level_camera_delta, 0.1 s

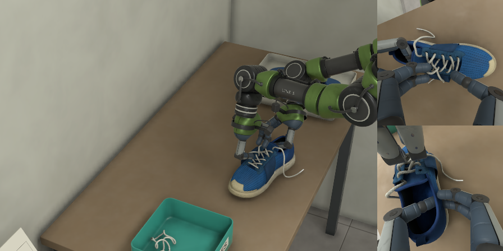R 226 1160 1480, -57 75 -33, -49 1 87, 0, tips 0 -11 128, 12 4 128, -12 10 132. L 185 1120 1407, 31 94 12, -63 30 -72, 34, tips 0 27 129, 12 -23 131, -12 -25 131. Base. Camera 1213, -1 59 81, 100 1 0

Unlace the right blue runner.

R500506499501500501499t500515490i500491494m500484490 L502501501500500500501t500499500i500498500m500499499 B500500500
